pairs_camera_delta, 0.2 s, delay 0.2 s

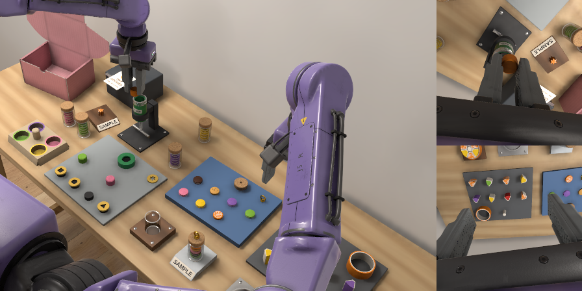R 130 72 918, -7 72 69, -82 -44 38, 94. L -201 -142 1310, -7 73 68, -96 -23 14, 21. Base. Camera 983, 7 -72 -69

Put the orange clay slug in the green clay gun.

R: position x=+0 y=+0 z=+0 | L: position x=+9 y=-3 z=+9 rotation rx=+0.3 ry=+0.2 rz=-0.2 grip=-2 | base forward=+0 left=+0 turn_left=+0.0
